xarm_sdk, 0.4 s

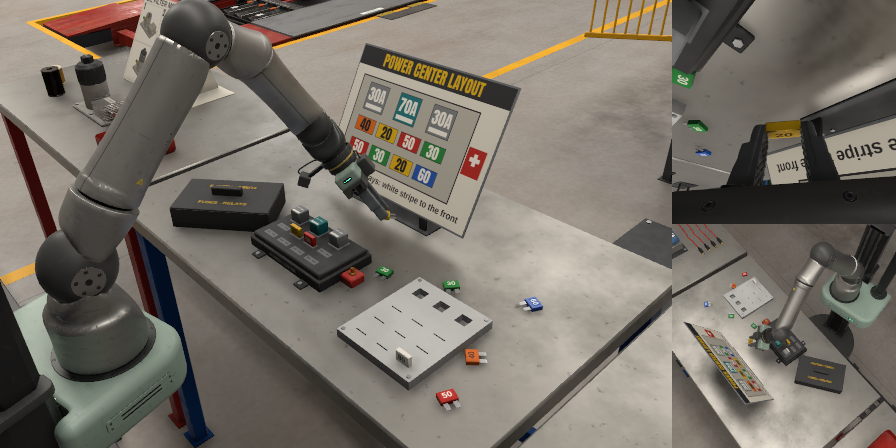R 594 -176 74, 23 -56 -80, 83 54 -15, 28. Base. Camera -341 -796 767, 66 52 -54, 59 -80 -5
arm.set_servo_cartesian([593.9, -176.3, 74.1, -169.6, 35.8, 129.5])
arm.set_gripper_position(216)
base.move(0.0, 0.0, 0.0)

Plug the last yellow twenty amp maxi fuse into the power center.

arm.set_servo_cartesian([536.3, -141.3, 112.0, -158.9, 5.2, 142.4])
arm.set_gripper_position(8)
